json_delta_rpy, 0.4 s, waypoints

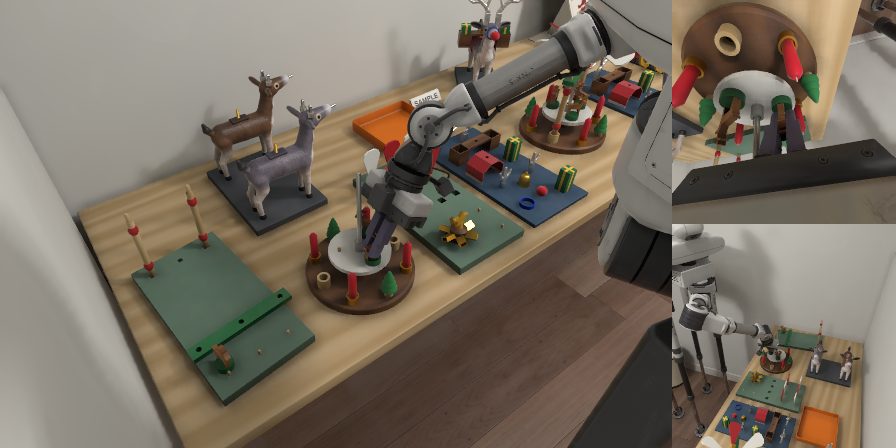R 578 144 92, -14 47 -87, -96 -27 0, 8. Base. Camera 43 370 679, 71 -22 -67, -33 -94 -4

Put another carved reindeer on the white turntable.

{"arm": {"position": {"x": 0.0, "y": 0.0, "z": 0.1}, "grip": 0.20}, "base": {"forward": 0.0, "left": 0.1, "turn_left": 0.0}}
